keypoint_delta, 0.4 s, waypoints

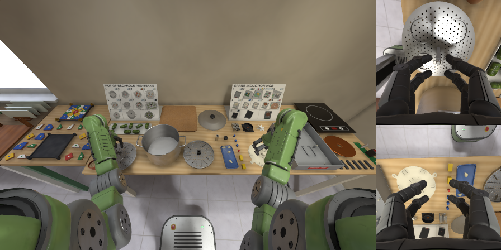R 412 617 343, 0 100 0, -100 0 0, 43, tips 18 -30 146, 18 30 146, -18 30 146, -18 -30 146. L -441 699 394, 0 100 0, -10 0 100, 26, tips 18 21 146, 18 -21 147, -18 -21 146, -18 21 146. Base. Head 0 49. Camera 801, 0 76 65, 100 0 0

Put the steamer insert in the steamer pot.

R500500500505500500496500500t500500500i500501500m500501500r500500500 L500499500501501492499501509t500496500i500505500m500505500r500495500 B500500500 E499500
